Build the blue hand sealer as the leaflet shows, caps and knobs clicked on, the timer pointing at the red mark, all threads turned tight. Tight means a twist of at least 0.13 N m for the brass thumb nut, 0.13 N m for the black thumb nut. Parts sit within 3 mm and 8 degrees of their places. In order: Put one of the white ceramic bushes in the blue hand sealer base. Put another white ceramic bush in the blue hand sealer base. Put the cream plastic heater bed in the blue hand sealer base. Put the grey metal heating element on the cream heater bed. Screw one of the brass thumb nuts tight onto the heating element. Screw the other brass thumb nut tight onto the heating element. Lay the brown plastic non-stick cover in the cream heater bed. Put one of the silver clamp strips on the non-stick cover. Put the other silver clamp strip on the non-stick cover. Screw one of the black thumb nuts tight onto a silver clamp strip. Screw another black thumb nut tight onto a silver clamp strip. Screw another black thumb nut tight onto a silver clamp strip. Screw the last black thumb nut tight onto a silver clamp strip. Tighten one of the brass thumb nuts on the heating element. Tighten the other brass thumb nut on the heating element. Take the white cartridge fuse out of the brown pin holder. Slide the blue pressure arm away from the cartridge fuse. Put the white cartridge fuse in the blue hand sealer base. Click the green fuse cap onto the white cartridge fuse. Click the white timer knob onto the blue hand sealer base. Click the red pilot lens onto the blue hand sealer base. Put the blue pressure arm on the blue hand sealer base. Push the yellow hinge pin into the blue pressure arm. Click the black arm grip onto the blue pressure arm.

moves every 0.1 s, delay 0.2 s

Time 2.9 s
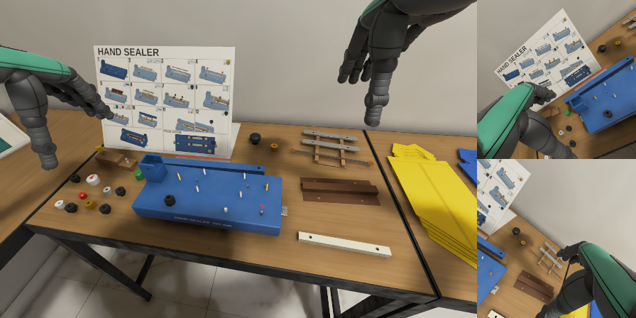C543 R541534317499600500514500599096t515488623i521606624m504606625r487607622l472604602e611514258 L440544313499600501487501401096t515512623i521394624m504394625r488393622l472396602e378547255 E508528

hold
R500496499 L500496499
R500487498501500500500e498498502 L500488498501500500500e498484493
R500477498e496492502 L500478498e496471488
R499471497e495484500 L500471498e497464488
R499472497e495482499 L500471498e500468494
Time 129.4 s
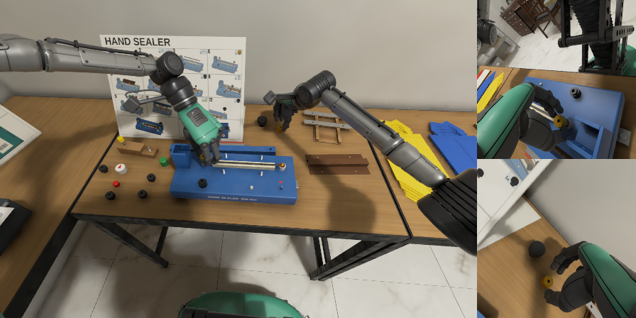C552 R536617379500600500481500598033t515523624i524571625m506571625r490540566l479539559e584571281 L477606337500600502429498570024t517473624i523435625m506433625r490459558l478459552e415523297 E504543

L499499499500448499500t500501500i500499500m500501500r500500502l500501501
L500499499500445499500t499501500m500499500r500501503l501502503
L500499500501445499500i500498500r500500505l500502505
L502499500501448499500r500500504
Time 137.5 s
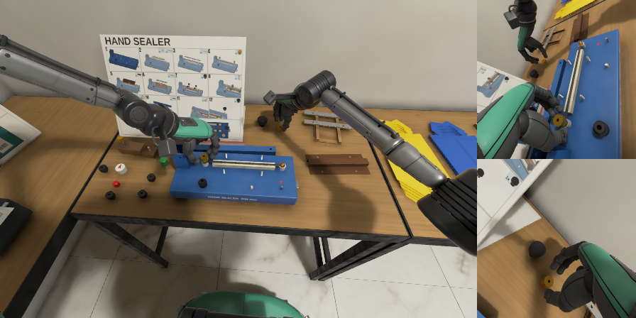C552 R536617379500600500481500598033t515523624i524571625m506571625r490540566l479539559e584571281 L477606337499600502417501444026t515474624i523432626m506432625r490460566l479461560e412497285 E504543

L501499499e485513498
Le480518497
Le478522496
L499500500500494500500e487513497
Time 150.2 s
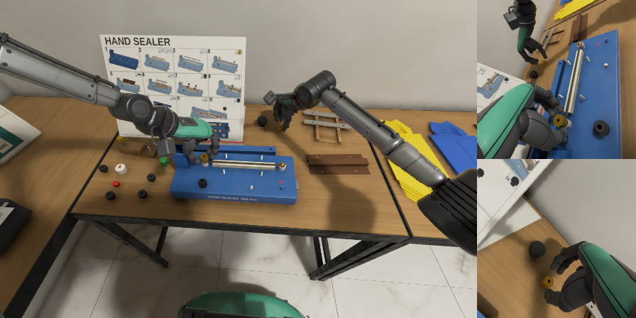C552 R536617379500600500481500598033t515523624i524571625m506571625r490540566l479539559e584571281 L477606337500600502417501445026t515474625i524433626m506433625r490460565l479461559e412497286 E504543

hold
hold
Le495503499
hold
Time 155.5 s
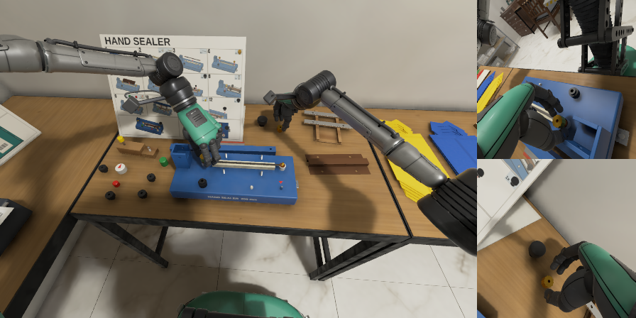C552 R536617378500600500481500598033t515523624i524571625m506571625r490540566l479539559e584571281 L476606336500600502429499570028t515475624i524432625m507431625r490460565l478460558e415522297 E504543

L498474499501497500500
L495476495500492500500
L491481492500487500500l500501501
L489486490500484500500
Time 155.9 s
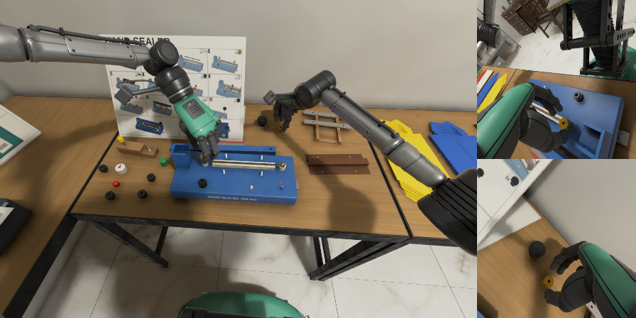C552 R536617378500600500481500598033t515523624i524571625m506571625r490540566l479539559e584571281 L475596335500600503425498566031t515476625i524430625m507430625r490460566l479460559e411518294 E504543

L488489490500483500500
L489490490499482500500
L489490490499482499500
L490490490500484499500
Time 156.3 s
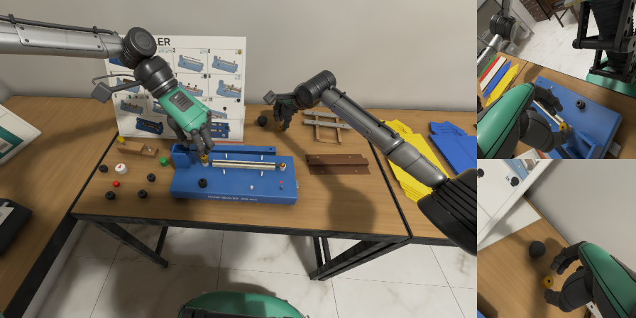C552 R536617379500600500481500598033t515523624i524571625m506571625r490540566l479539559e584571281 L471592332499600503413498550031t515476625i524430625m507430625r490460566l479461560e401514286 E504543

L490491491500486500500
L493494494500490500500
L496496496500493500500
hold
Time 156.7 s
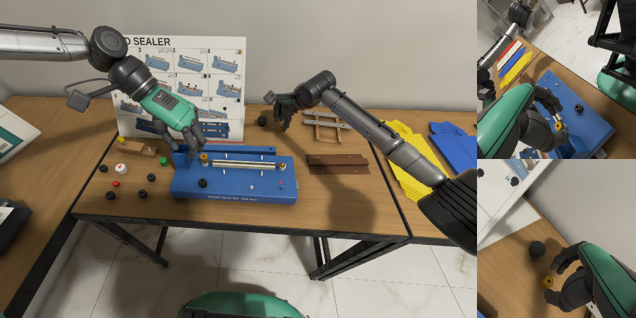C552 R537617379500600500481500598033t515523624i524571625m506571625r490540566l479539559e584571281 L467588328500600502404499529031t515476625i524430625m507430625r490460566l479461560e393513278 E504543

hold
hold
L499499500
L494498501500498501500
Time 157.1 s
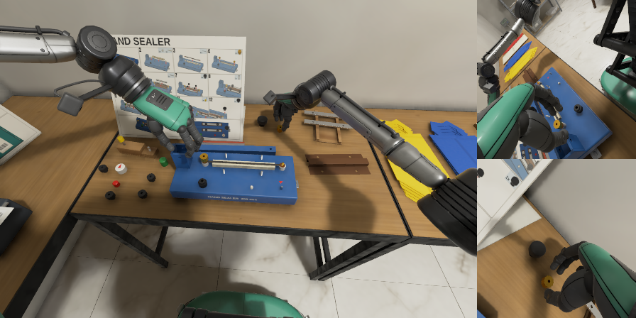C552 R536617378500600500481500598033t515523624i524571625m506571625r490540566l479539559e584571281 L466588328500600502403499525031t515476625i524430625m507430625r490460566l479461560e392512277 E504543

L485496503501496502500
L474493505502494503500
L464491507502491504500
L456489507503489505500
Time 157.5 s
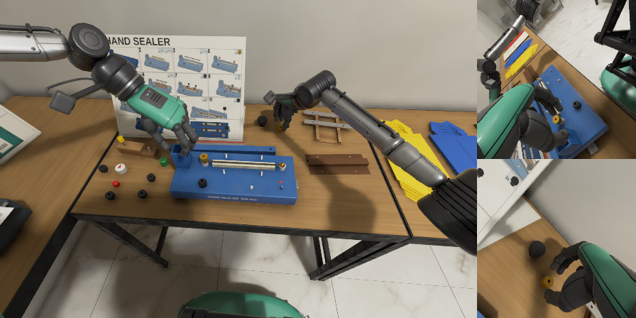C552 R536617378500600500481500598033t515523624i524571625m506571625r490540566l479539559e584571281 L460586329497600504402496520031t515476625i524430625m507430625r490460566l479461560e389512273 E504543

L450489505503486506500
L446490502502484506500
L445493498502482505500
L448496496501481504500
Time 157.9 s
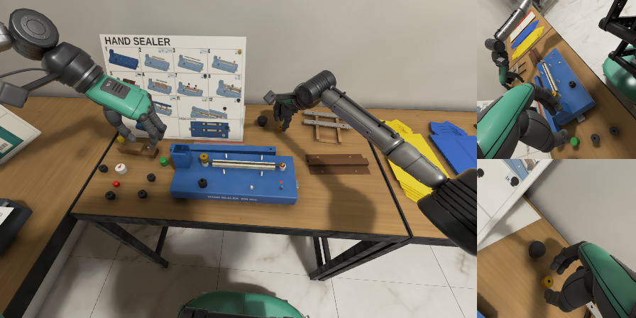C552 R536617378500600500481500598033t515523624i524571625m506571625r490540566l479539559e584571281 L440582331489599506401489500031t515476625i524430625m507430625r490460566l479461560e381516260 E504543

L454500494501481502500
L463505494500481501500
Re500500500 L474510495499482499500e495547477
L486512497499483498500e501552486
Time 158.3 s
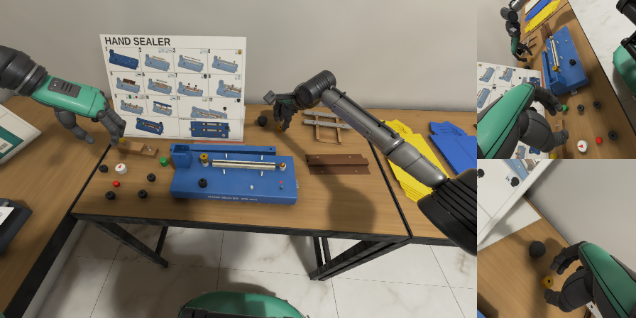C552 R537617379500600500481500598033t515523624i524571625m506571625r490540566l479539559e584571281 L421582328486599504404487473031t515476625i524430625m507430625r490460566l479461560e374532246 E504543

L499513501499486497500e507556495
L510513505499487496500e512554502
L520509510500489496500e517550511
L527505512500491496500e521546517
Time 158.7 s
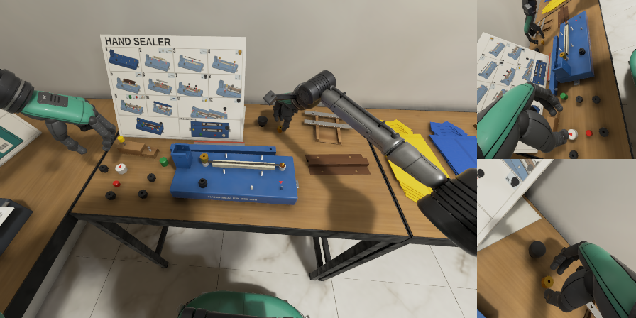C552 R537617379500600500481500598033t515523624i524571625m506571625r490540566l479539559e584571282 L419588328491600499412491453031t515476625i524430625m507430625r490460566l479461560e377554242 E504543

L531500514501494496500e524540522
L532497514501495497500e524533523
L531494513501496497500e523525523
L528493511501497498500e520519520
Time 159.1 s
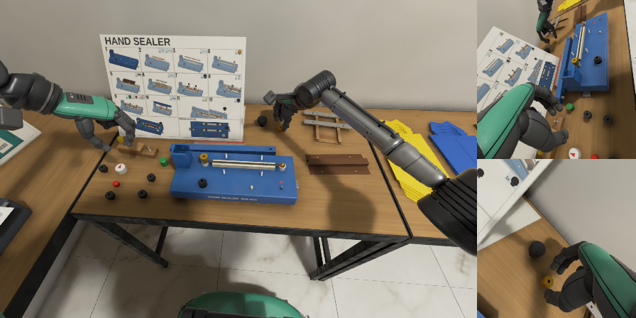C552 R536617379501600500481500598033t515523624i524571625m506571625r490540566l479539559e584571281 L431589334496600499417496444031t515476625i524430625m507430625r490460566l479461560e386571251 E504543

L523493508502498498500e517513516
L517494506e512509511
L510496503e507505507
hold
